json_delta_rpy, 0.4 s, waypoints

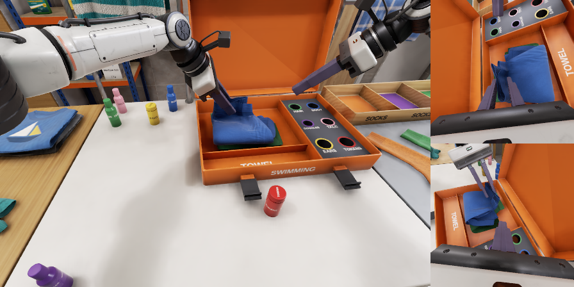R 632 -277 927, 32 59 -74, 88 -48 0, 0. L 654 -93 870, 26 -51 -82, -96 -6 -27, 28. Base. Head -5 42. Camera 153 -7 1178, 74 -7 -67, -9 -100 0

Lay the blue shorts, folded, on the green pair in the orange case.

{"right": {"position": {"x": -0.2, "y": 0.0, "z": 0.2}}, "left": {"position": {"x": 31.4, "y": 2.1, "z": 34.1}, "rotation": {"roll": 0.9, "pitch": -16.4, "yaw": -0.2}}}
